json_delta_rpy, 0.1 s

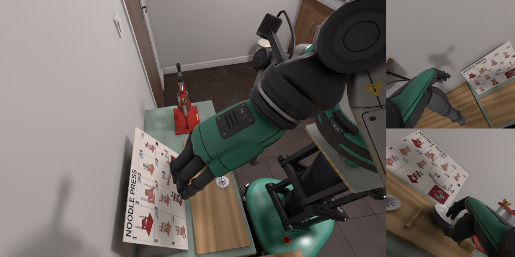R 433 -217 50, 58 -2 -81, 81 -2 58, 24, tips 15 27 125, 23 66 126, 6 67 125, -10 40 66, -21 39 60. L 512 155 562, 0 0 -100, -100 0 0, 96, tips 15 12 123, 21 -106 124, 4 -106 125, -13 -107 122, -28 -104 102. Base. Camera 553 306 837, -4 -66 -75, -98 17 -9

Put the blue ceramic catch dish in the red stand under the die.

{"right": {"position": {"x": 0.5, "y": -0.3, "z": -2.0}, "grip": 0.25}}
